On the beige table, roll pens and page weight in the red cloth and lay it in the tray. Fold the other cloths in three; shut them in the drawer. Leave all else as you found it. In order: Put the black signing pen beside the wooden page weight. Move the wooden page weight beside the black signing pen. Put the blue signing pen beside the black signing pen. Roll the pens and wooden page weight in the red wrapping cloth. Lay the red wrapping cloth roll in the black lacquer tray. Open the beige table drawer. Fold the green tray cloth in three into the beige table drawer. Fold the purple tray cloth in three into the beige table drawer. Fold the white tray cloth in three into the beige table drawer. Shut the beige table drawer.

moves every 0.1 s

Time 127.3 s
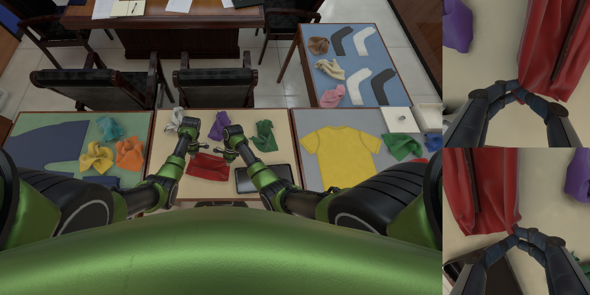C569 R511740326500599510514490599000t500495642i512506644m488507644e547653264 L463740336500599511486511401000t500507643i512495645m488494645e449652269 E500569

hold
hold
hold
hold
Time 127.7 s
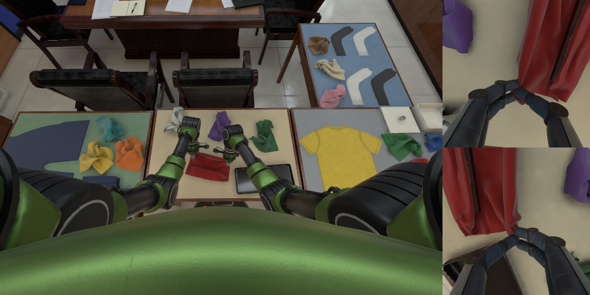C569 R511740326500599510514490599000t500495642i512506644m488507644e547653263 L463740336500599510486510401000t500507643i512495645m488494645e449652268 E500569

R499494494503501500500 L496494494503501500500
R498488489505502500500 L492489489505502500500
R497484484507502501500 L489484484507502500500
R497482482508502501500 L489482483508502501500
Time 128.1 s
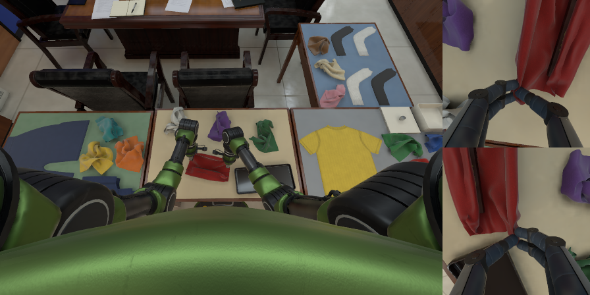C569 R510737322500599516515484598000t500495642i512506644m488507644e550654258 L461737333500599516485515402000t500507643i512495645m488494645e448653261 E500569

R496482482508502501500 L489482482509502501500
R496483483508502500500 L489483483508502501500
R496486484507502500500 L490486484507502500500
R496489485506501500500 L491489485506501500500
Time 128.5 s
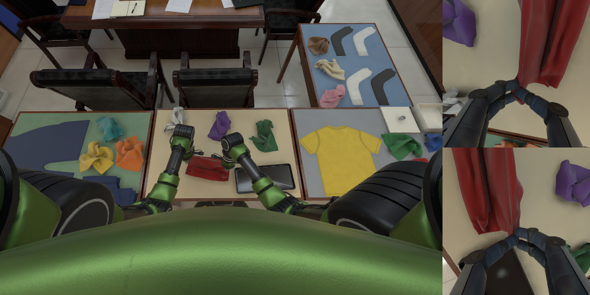C569 R509731318500597524518476595000t500495642i512506644m488507644e554655249 L458731328500597524482524404000t500507643i512494645m488494645e445655250 E500569

R496491485505501501500 L493491485505501501500
R495491484505501501500 L493491485505501501500
R495492483505502501500 L494491485505502501500
R495492483505502501500 L494491485505502501500
